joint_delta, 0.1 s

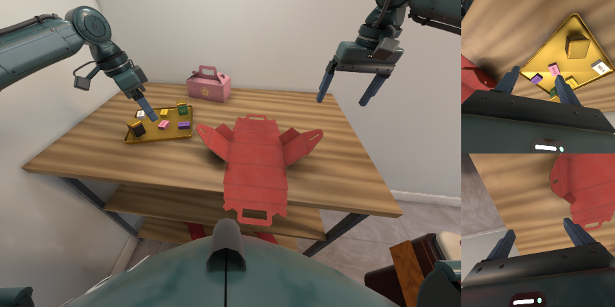R joints 116 49 -103 83 -73 98 -138, 507 -298 962, 1 2 -100, 15 99 2, 98. L joints 98 44 -87 79 103 -89 -19, 547 232 906, 5 -22 -97, 82 57 -9, 73. Torso joints 247. Base. Head -1 46. Camera 110 -1 1176, 69 -1 -72, -2 -100 0

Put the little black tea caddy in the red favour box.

R501494495493490508497500 L517491471443473469524481 B500500500 E500500
